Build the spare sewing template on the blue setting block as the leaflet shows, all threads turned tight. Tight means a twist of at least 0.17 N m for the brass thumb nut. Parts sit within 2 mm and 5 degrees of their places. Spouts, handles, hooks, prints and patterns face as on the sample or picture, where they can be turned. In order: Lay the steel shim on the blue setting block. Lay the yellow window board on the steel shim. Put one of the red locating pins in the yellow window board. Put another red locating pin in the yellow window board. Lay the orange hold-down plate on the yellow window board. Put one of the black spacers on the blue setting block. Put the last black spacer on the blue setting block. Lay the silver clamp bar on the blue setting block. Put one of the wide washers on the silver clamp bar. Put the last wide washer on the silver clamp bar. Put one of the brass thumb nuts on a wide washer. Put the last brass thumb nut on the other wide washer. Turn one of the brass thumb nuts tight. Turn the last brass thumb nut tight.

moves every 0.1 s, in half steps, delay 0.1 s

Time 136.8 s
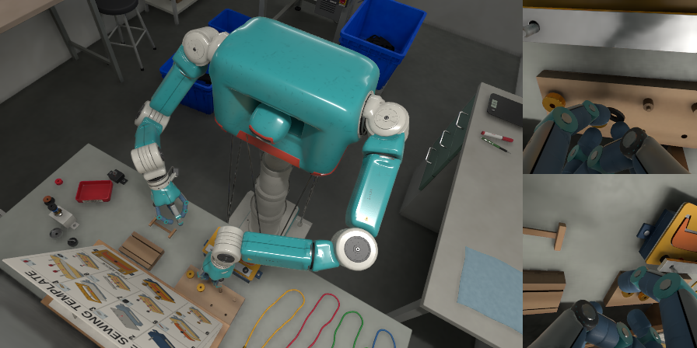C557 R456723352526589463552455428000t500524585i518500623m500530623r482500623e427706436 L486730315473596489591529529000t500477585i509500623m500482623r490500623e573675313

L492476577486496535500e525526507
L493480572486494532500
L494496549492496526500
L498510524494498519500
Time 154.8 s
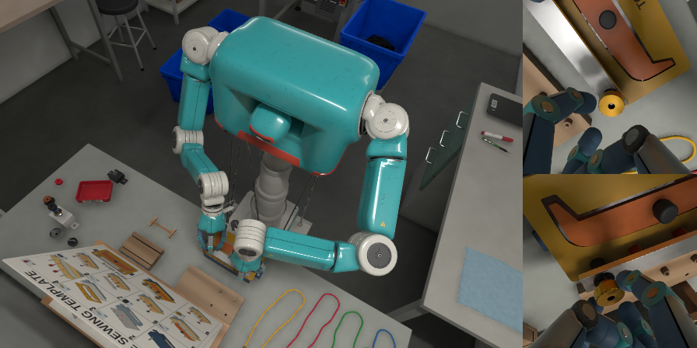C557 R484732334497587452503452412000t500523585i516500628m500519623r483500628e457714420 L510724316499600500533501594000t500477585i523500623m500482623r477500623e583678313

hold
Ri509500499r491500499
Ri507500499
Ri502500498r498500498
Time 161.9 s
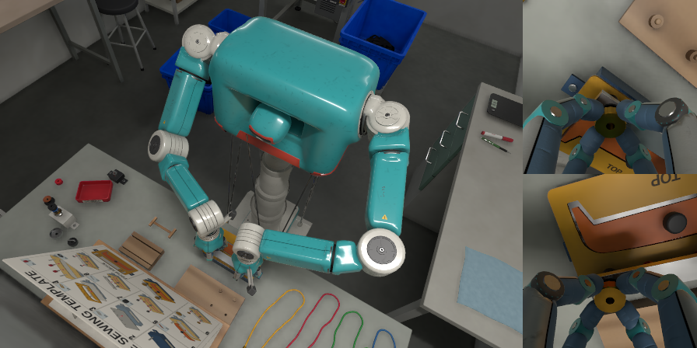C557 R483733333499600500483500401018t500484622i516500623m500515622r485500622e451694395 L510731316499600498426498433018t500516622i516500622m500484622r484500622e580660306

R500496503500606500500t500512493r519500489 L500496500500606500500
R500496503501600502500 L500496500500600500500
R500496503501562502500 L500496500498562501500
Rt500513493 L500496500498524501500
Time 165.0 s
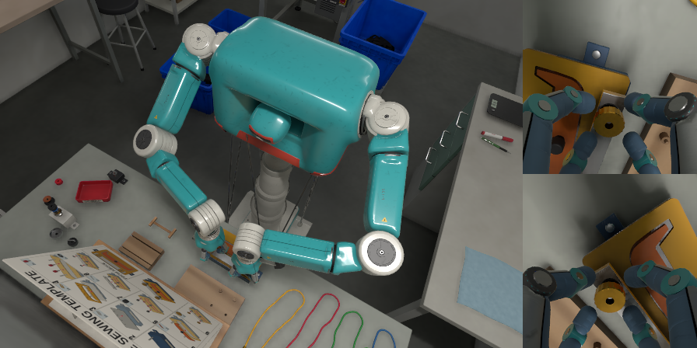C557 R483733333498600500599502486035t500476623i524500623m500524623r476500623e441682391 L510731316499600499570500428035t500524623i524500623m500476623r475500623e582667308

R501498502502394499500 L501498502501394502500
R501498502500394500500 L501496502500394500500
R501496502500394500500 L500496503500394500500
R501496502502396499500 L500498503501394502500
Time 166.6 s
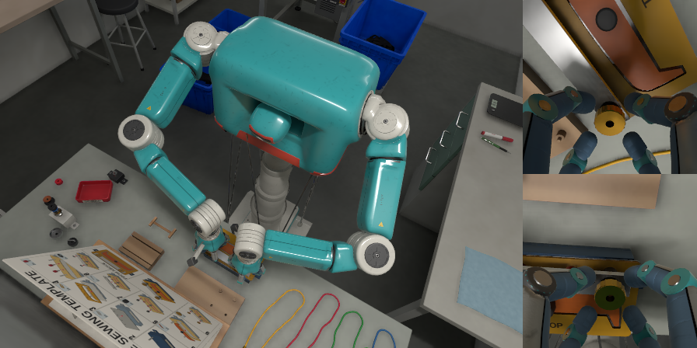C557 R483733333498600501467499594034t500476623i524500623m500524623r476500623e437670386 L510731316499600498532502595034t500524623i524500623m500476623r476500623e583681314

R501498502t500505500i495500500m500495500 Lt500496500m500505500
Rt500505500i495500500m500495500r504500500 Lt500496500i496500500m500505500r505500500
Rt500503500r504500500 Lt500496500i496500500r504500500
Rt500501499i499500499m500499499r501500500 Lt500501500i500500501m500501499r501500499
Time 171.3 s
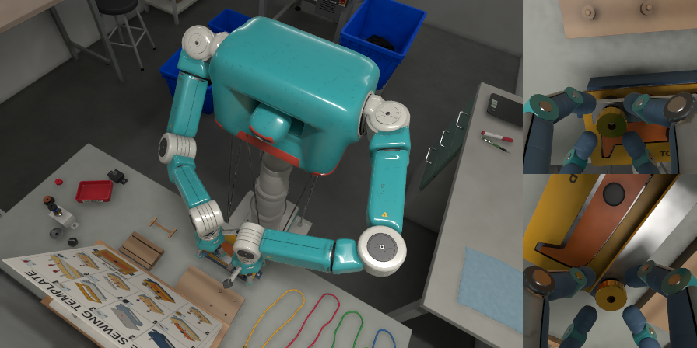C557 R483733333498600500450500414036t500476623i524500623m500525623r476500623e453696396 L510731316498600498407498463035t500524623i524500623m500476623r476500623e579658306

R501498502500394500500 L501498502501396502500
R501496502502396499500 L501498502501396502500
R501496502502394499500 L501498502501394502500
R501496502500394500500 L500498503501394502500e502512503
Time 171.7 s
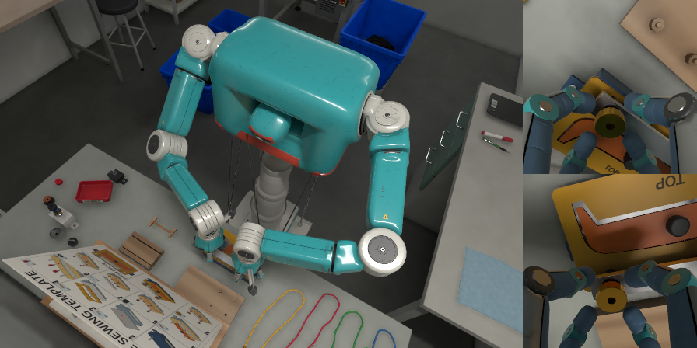C557 R483733333498600501525501403036t500476623i524500623m500525623r476500623e447690394 L510731316498600498460498408035t500524623i524500623m500475623r476500623e581661307

R501496502500394500500 L500498503501394502500
R501498502500394500500 L500496503501394502500
R500498500500394500500 L501498502503394500500
R501496502502396499500 L501496502501394502500
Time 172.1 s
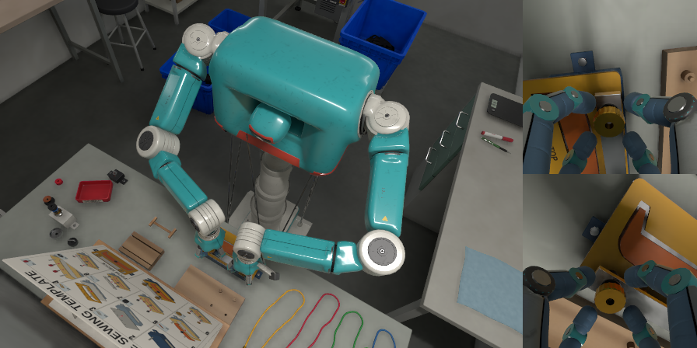C557 R483733333498600500586502449036t500476623i524500623m500525623r476500623e442684392 L510731316498600498536499407035t500524623i524500623m500475623r476500623e581665307

R501496502502396499500 L501498502501394502500
R501496502500394500500 L501496502501394502500
R501496502500394500500 L501496502501392502500
R501498502500394500500 L501498502501394502500e502516506
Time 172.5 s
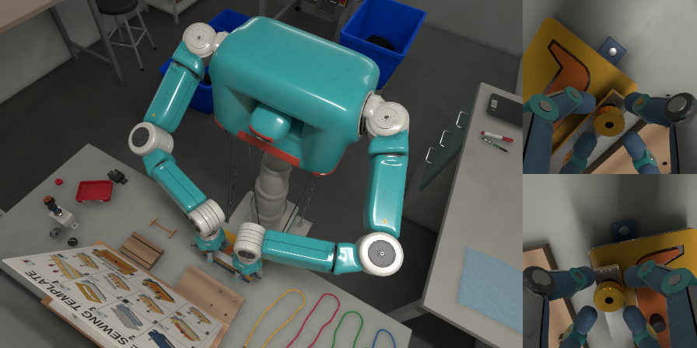C557 R483733333498600501597502524036t500476623i524500623m500525623r476500623e439679390 L510731316498600498592501460035t500524623i524500623m500475623r476500623e582670309

R501498502499394498500 L501498502501394502500
R501496502502396499500 L500496500501396502500
R501496502502394499500 L501498502503394500500
R501496502500394500500 L501498502501394502500
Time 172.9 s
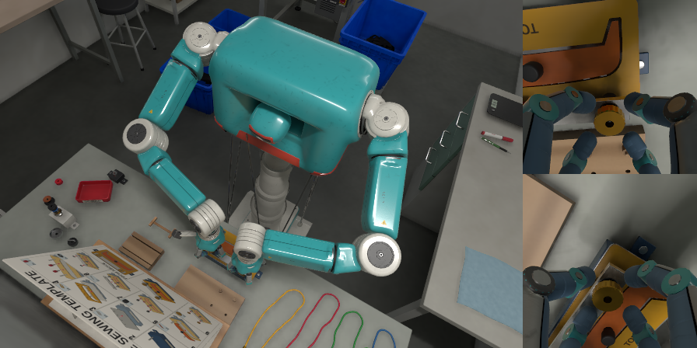C557 R483733333499600501551500586036t500476623i524500623m500525623r476500623e438674388 L510731316498600499593502537035t500524623i524500623m500475623r476500623e583674311

R501498502500394500500 L501498502501394502500
R501498502500394500500 L500496503501394502500
R501498502500402500500 L501496502501400502500e500520510
R501496502499438498500 L501498502500438500500
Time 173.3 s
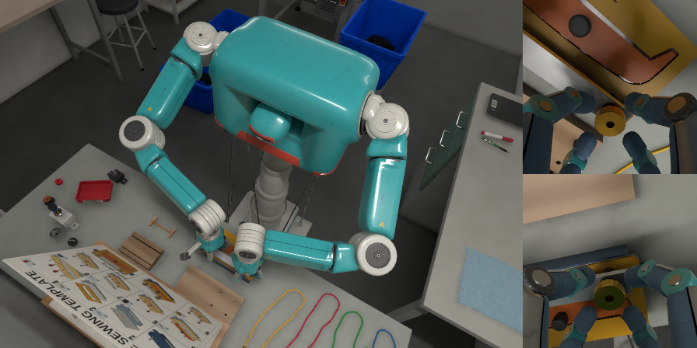C557 R483733333498600501478499597036t500476623i524500623m500525623r476500623e437670386 L510731316498600498541502591035t500524623i524500623m500475623r476500623e583679313

L501498502500478500500
R501498502500496500500
R501498502
hold
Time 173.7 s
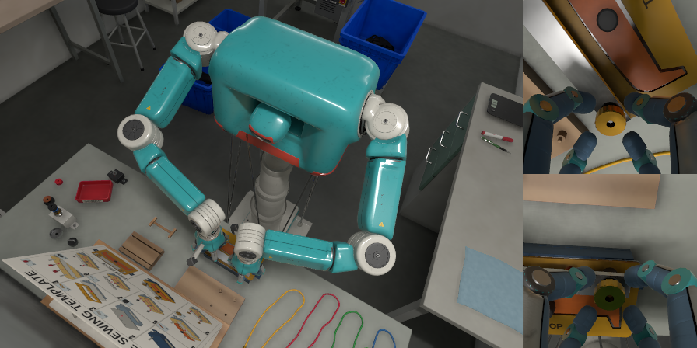C557 R483733333498600501467499595036t500476623i524500623m500525623r476500623e436669386 L510731316498600498532502595035t500524623i524500623m500475623r476500623e583680313

Rt500503501i497500501m500495500r503500501 Lt500496500i496500500m500504500r504500500
Rt500510501i490500501m500494500r510500501 Lt500495500m500510500r505500500
R501498502t500508500i493500500r507500500 Lt500495500i495500500m500505500r505500500
Rt500506499i493500499m500494499r506500499 Lt500495500i495500500m500506500r505500500
Rm500498499 Lt500495500i495500500m500504500r505500500
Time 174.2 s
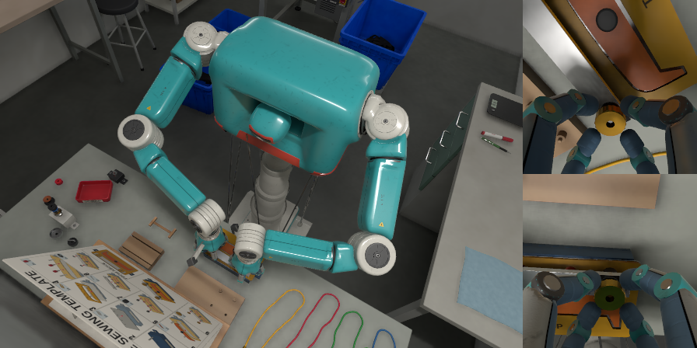C557 R483733333498600500468499595024t500482624i518500624m500519623r482500624e436669386 L510731316498600498532502595024t500519623i520500623m500482623r480500623e583680313

Rt500511495i485500493m500487494r514500493 L500498503t500499500i495500500r505500500
Rt500519489i474500484m500477486r525500485 Lt500488494i484500492m500517491r516500492
R502498503500508500500t500522486i470500479m500473482r529500480 L501498502502506499500t500479486i472500480m500530479r528500480
R501496504500544500500t500521487i471500480m500475483r527500482 L501498502500544500500t500477486i471500479m500530478r529500479
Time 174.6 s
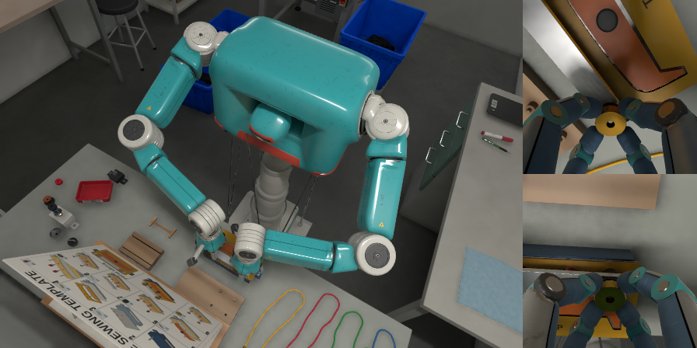C557 R483733333498600500468499595018t500484623i516500623m500516622r485500622e436670386 L510731316499600498533502594019t500517623i516500623m500485623r484500623e583680313

R501496504500582500500r527500482 L501496502499584498500t500480488i473500482m500528481r527500482
R501496504500602500500t500522486i470500479m500473482r529500480 L501494502497602500500t500478486i471500479m500530478r529500479
R501496504501606502500 L501496502499604498500t500477485i470500478m500531476r530500478
R501496504501606502500 L501496502499604498500
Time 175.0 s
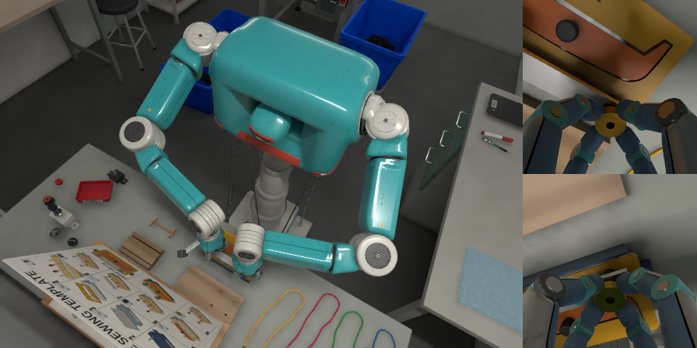C557 R483734333499600500527500596018t500484623i516500623m500515621r485500622e437673388 L510732316499600499580502560017t500516622i516500622m500485622r485500622e583675311

R501496504498608501500 L501494502499606498500
R501496504498608501500 L501494502498608501500
R501496504500608500500 L501496502498606501500i469500477m500532476r531500477
R501496504500608500500 L501496502499606498500
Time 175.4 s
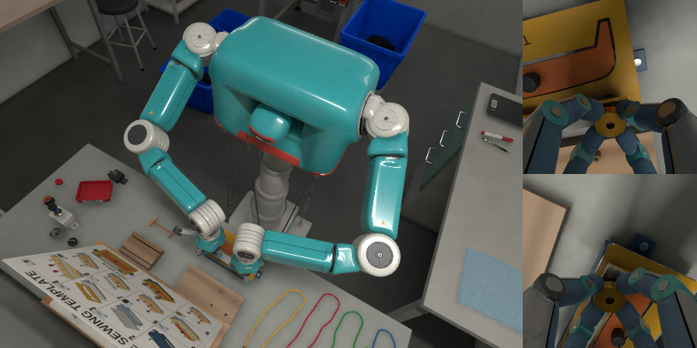C557 R483734333498600500587501550018t500484623i516500622m500515621r485500622e439678389 L510732316498600499599501485017t500516622i516500622m500485622r485500622e582671309

R501496504500608500500 L501494502499606498500
R501496504501606502500 L503494500497606500500
R501496504501608502500 L503496500497606500500
R500496503500608500500 L503494500499606498500
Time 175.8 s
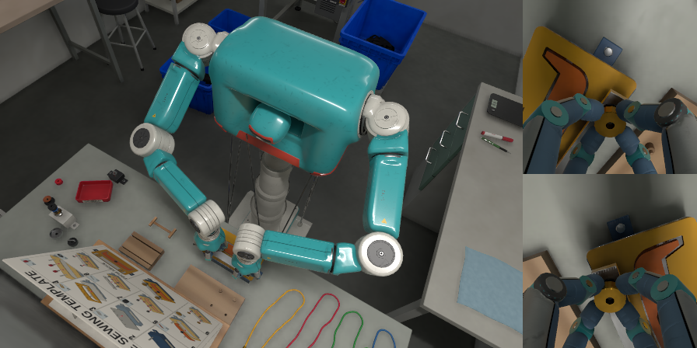C557 R483734333498600501596502473018t500485623i516500622m500515621r485500622e442683391 L510732316499600499559500419017t500516622i515500622m500485622r485500622e581666308

R501496504498606501500 L502494499499604498500
R501496504498606501500 L500496500498604501500e495476494
R500496503500608500500 L502494499498606501500
R500496503500608500500 L500494500497606500500
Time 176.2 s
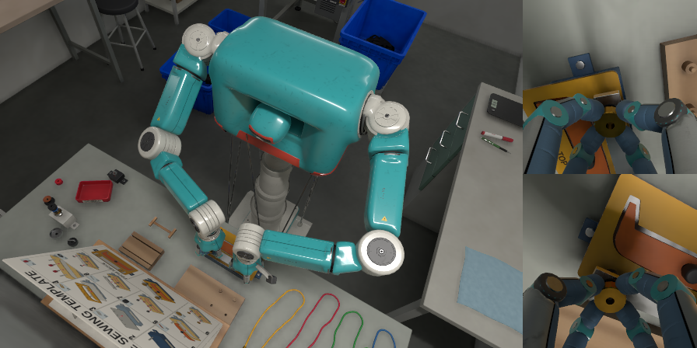C557 R483734333498600500549501413018t500485622i516500622m500516622r485500622e446689393 L510732317499600499486499401017t500516622i515500622m500485622r485500622e580662307

R500496503500606500500 L500496500497606500500
R500496503498608501500 L500494500497606500500
R500496503500608503500 L500494500499606498500
R500496503501606502500 L500494500499606498500
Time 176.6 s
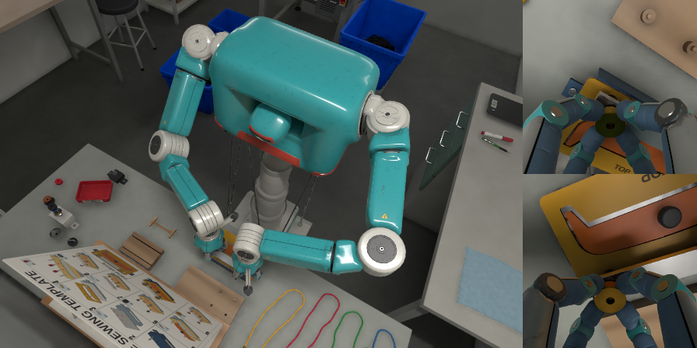C557 R483734333498600500473500404018t500485622i516500623m500516622r485500622e452695396 L510732316499600499420498440017t500516622i515500622m500485622r485500622e579658306

R500496503500598500500e524518510 L500494500498598501500
R500496503498562501500 L500494500498562501500
R500496503498524501500 L500494500500524500500
Ri469499478r529499479
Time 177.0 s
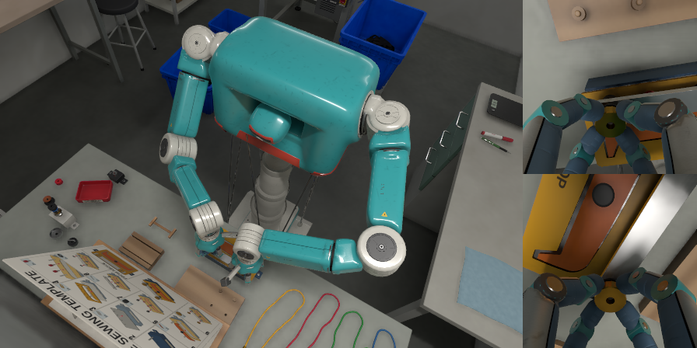C557 R483734333498600501425499434018t500485622i516500623m500515622r485500622e456697397 L510732316499600499400499493017t500516622i515500622m500485622r485500622e579657306

hold
Rt500517490i476500485m500478487r523500486 Lt500482489i475500484m500526483r525500484
Rt500506497i491500496m500492496r509500496 Lt500494497i491500496m500510496r509500496
Rt500499500i501500500m500501500r499500500 Lt500501500i501500500m500499500r499500500
R500496503t500498500i502500500m500502500r498500500 Lt500502500i502500500m500498500r498500500
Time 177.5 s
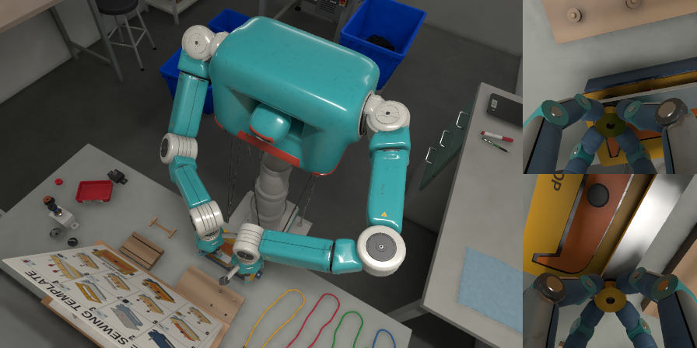C557 R483733333498600501425499434019t500484623i517500623m500516622r485500622e456697397 L510732316499600499400499494019t500517623i516500622m500484623r483500623e579657306

Rt500497500i502500500m500503500r497500500 Lt500503500i503500500m500497500r498500500
Rt500497500i503500500m500503500r496500500 Lt500503499i504500499m500497499r497500499
Rt500494500i506500499m500506500r494500500 Lt500505500i506500500m500493499r494500499
Ri505500500m500505501r494500501 Lm500494500r495500500
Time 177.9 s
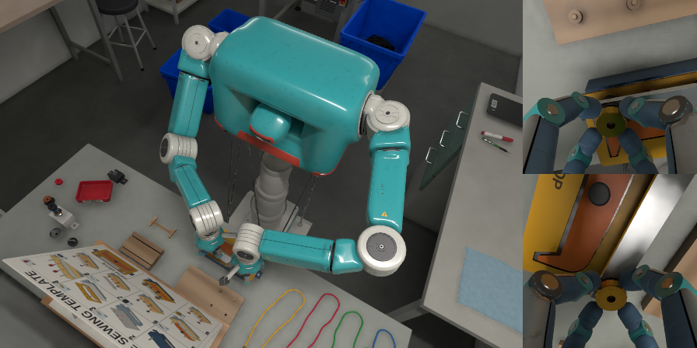C557 R483733333498600501425499434026t500480623i520500623m500520622r481500623e455697397 L510731316499600499400499493026t500521622i519500622m500481623r480500623e579657306

Lt500503501i504500501
Rm500502501
R501496502500492500500 L502498503500492500500
R501496502500456500500r499500500 L502498503500456500500
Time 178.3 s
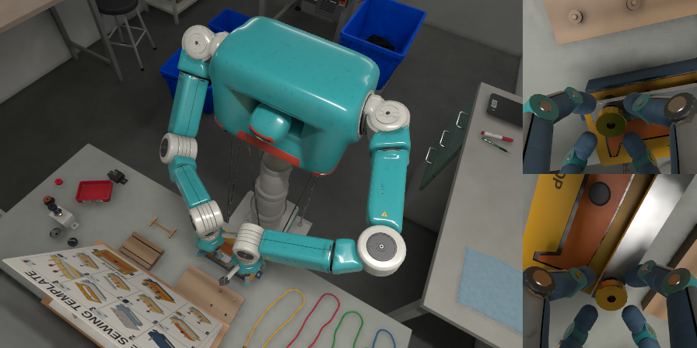C557 R483733333498600501425499433035t500476623i525500623m500524623r476500623e455697397 L510731316499600499400499493035t500524623i524500623m500476623r476500623e579657306

R500496500500418500500m500501500 L501498502500418500500
R500496500500398500500 L500498503501398502500
R501498502502394499500 L500498503501396502500
R501498502502394499500 L501496502501394502500e501510502
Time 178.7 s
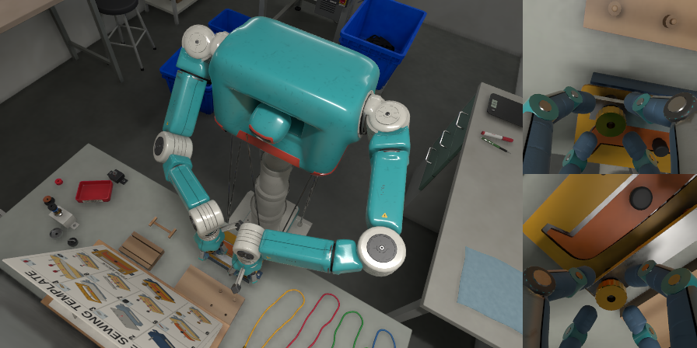C557 R483733333498600500476500403036t500476623i525500623m500525623r476500623e449693395 L510731316499600499422498438035t500524623i524500623m500476623r476500623e580660306

R501496502500394500500 L501498502500394500500
R501496502500394500500 L500496500500394500500
R501496502502394499500 L501498502501394502500
R501498502502394499500 L501498502501394502500
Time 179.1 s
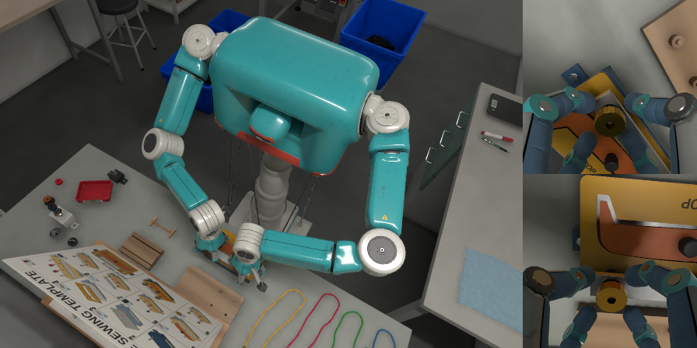C557 R483733333498600501552502415036t500476623i525500623m500525623r475500623e444687393 L510731316499600499489498401035t500524623i524500623m500476623r476500623e581663307

R501498502500394500500 L501498502500394500500
R501496502500396500500 L500496503500396500500
R501496502502394499500 L500498503501394502500
R501496502502394499500 L501498502501394502500e504516505
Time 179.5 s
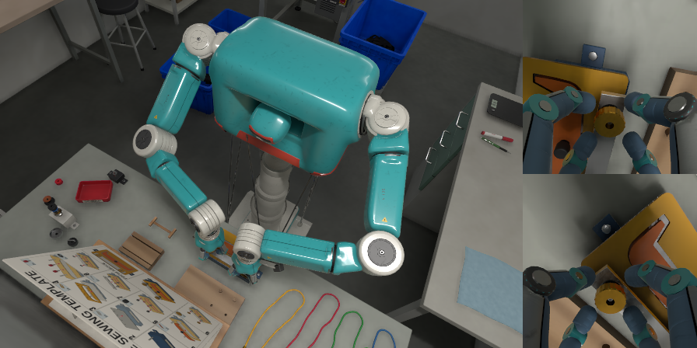C557 R483733333498600501597502476036t500476623i525500623m500525623r475500623e441682390 L510731316499600498562499421035t500524623i524500623m500476623r476500623e582667308

R501496502500394500500 L501498502501394502500
R501498502500394500500 L500496500501394502500
R501498502502394499500 L501496502501394502500
R501496502502394499500 L501496502501394502500
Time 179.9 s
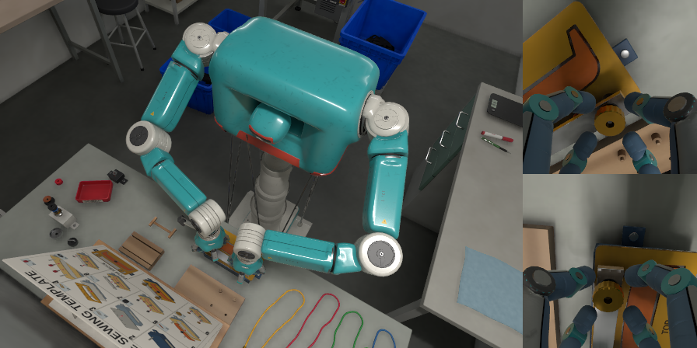C557 R483733333498600501585501552036t500476623i525500623m500525623r475500623e438676388 L510731316498600499599501488035t500524623i524500623m500476623r476500623e583671309

R501496502499394498500 L501498502502394499500
R501496502499394498500 L500498503502394499500
R501498502500394500500 L501498502501394502500e501520509
R501498502500394500500 L501498502501394502500
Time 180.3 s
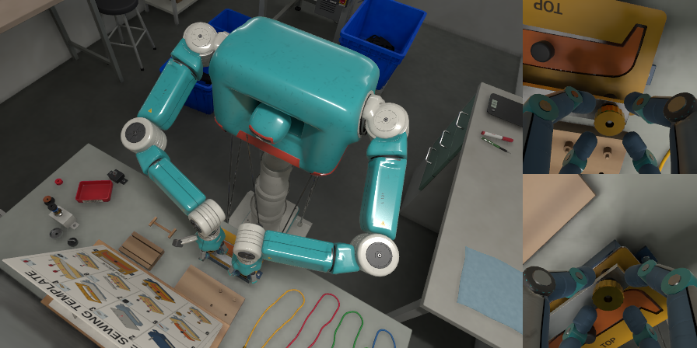C557 R483733333498600501524500597036t500476623i525500623m500525623r475500623e437672387 L510731316499600499578501562035t500524623i524500623m500476623r476500623e583677312

R501498502502402499500 L500496500500402500500
R501496502502438499500 L500496503500438500500
hold
hold
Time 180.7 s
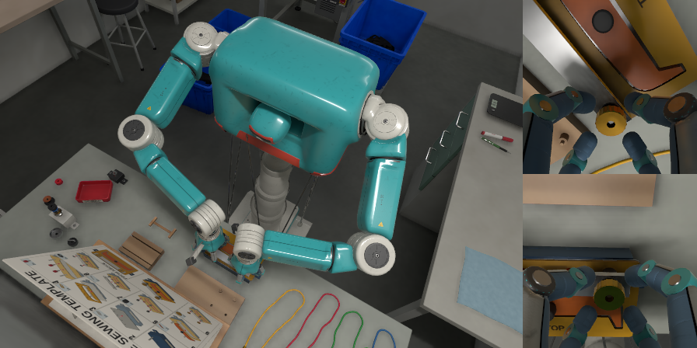C557 R483733333498600501467498595036t500476623i525500623m500525623r475500623e436669386 L510731316499600499533501595035t500524623i524500623m500476623r476500623e583680313

R501496502498500501500 L501498502
hold
R501498502500500500500
hold
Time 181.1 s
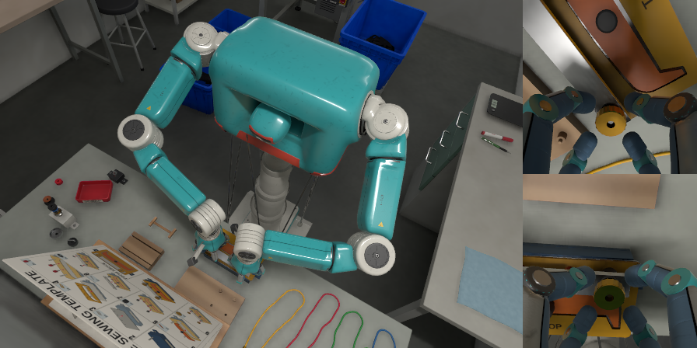C557 R483733333498600501467499594036t500476623i525500623m500525623r475500623e436669386 L510731316499600499533502594035t500524623i524500623m500476623r476500623e583680313

Rt500504500i496500500m500496500r505500500 Lt500496500i496500500m500503500r503500500
Rt500510500i490500500m500490500 L501498502t500495500i490500500m500510500r510500500
R501498502t500505500i495500500m500495500r506500500 Lt500495500i496500500
Rt500505500i494500500m500495500r506500500 Lt500495500i495500500m500505500r505500500
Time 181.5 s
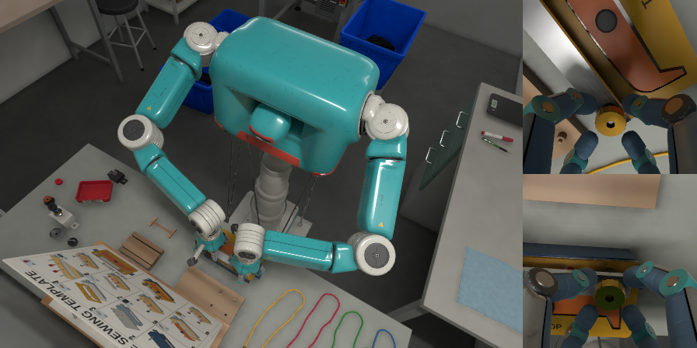C557 R483733333498600501467499594026t500481623i520500624m500520623r479500623e436669386 L510731316499600499533502594027t500521623i519500623m500480623r480500623e583680313

Rt500499500i499500500m500496500r506500500 L501498502t500495500i496500500m500503500r500500499
Rt500510495i485500493m500486493r514500493 Lt500494497i490500496m500509496r510500496
Rt500516492i477500487m500479488r519500488 Lt500484490i476500485m500525485r525500485
R500498500500508500500t500518490i475500485m500478486r521500486 L501498502500506500500t500483490i475500484m500527483r527500484
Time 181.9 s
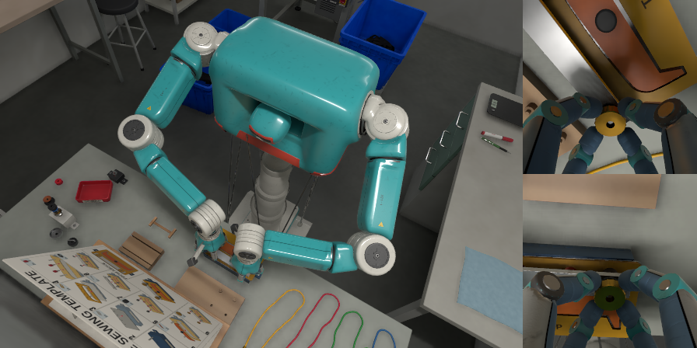C557 R483734333498600501467499594020t500482623i517500623m500515623r484500623e436669386 L510732316499600499533502594020t500517623i517500623m500484623r483500623e583680313

R500496500500544500500t500519489i473500483m500477485r522500485 L501496502500542500500t500484491i477500485m500524485r524500485
R500496500500582500500 L501496502499582498500t500483490i475500484m500525483r526500483
R501496502498600501500r523500485 L501496502497602500500t500483490m500526483r526500483
R500496503498606501500t500519489i473500483m500475484 L501496502500606500500i474500483
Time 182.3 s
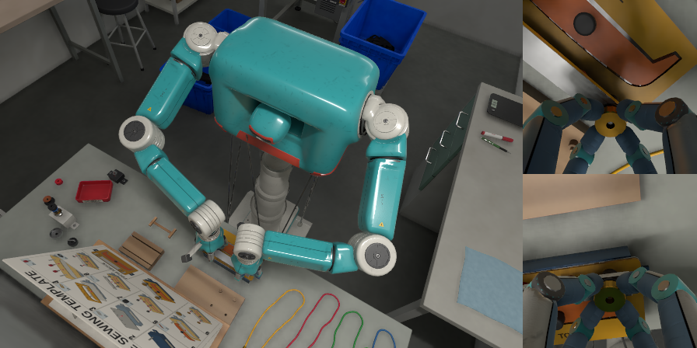C557 R483734333499600501507499600018t500484622i516500623m500515622r485500622e437672387 L510732316499600499567501574018t500517622i516500622m500485622r484500622e583676312

R500496503500606500500i473500482r524500484 L501496502500606500500m500526482r527500483
R500496503500606500500 L501496502499604498500
R500496503500606500500t500522487i470500479m500472480r528500481 L503496500497606500500
R500496503501606502500t500521487i471499480m500473481r526499482 L503496500499606498500
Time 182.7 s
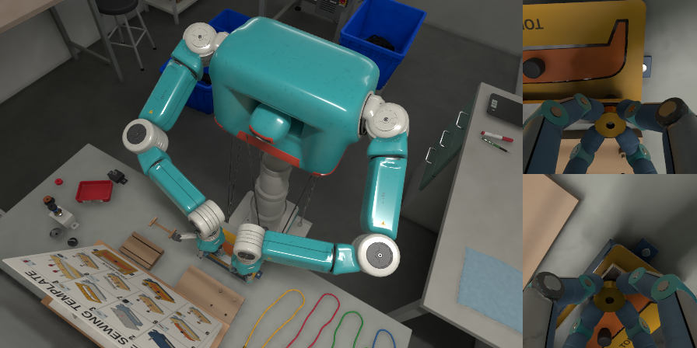C557 R483734333499600501576500565018t500484622i516500622m500515622r484500622e438677389 L510732316499600499600501505018t500516622i516500622m500485622r484500622e582672310

R500496503501606502500i470499479m500472480r528499481 L503496500499606498500t500481489i472500481m500528480r528500481e496472491
R500496503498604501500t500524484i468499475m500469476r530499477 L503496500499604498500t500479486i469500477m500531476r531500477
R500496503498606501500t500526482i465499472m500466473r533499474 L503496500497606500500t500477484i466500473m500534472r534500473
R500496503501606502500 L503496500500606500500t500476483i465500472m500535471r535500472
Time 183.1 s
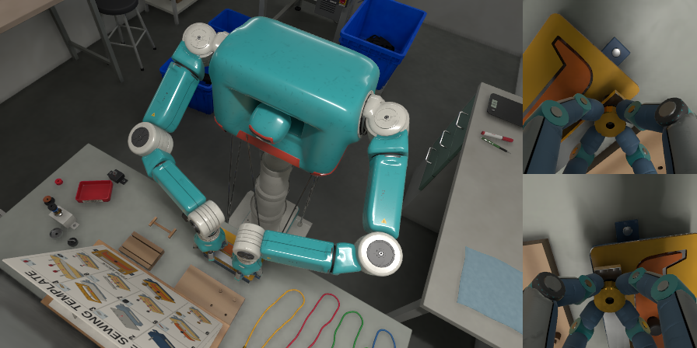C557 R483734333499600500600501493018t500484622i516500622m500515622r485500622e441682391 L510732316499600499574500433017t500516622i515500622m500485622r484500622e581667308

R500494503501606502500 L502496499500606500500t500475483i465500471m500536470r536500471
R500494503500606500500 L502496499497606500500t500475482i464500470m500537468r537500469
R500496503498606501500 L500494500497606500500
R500496503498606501500 L500494500497604500500
